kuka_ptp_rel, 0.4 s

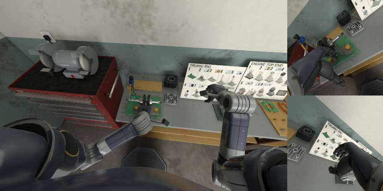R joints 76 25 -62 122 15 -83 14, 462 -333 259, 22 -7 -97, 94 -25 23, 47, tips 15 16 124, 22 78 125, 4 78 126, -13 78 122, -28 80 109. L joints 44 8 -101 118 -23 -95 52, 338 13 146, 0 0 -100, -100 -1 0, 96, tips 15 13 123, 21 -106 123, 4 -105 125, -13 -107 122, -28 -104 102. Torso joints 660. Base. Camera 102 7 730, 57 6 -82, 11 -99 0

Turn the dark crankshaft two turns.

R: PTP_REL {A1 0.17, A2 0.00, A3 0.08, A4 0.39, A5 0.16, A6 -0.28, A7 -0.07}
L: PTP_REL {A1 4.16, A2 5.15, A3 -11.20, A4 1.29, A5 1.42, A6 -2.02, A7 8.28}
SET_torso({t1 -0.9})
SET_base({forward 0.3, left 0.0, turn_left -0.02})
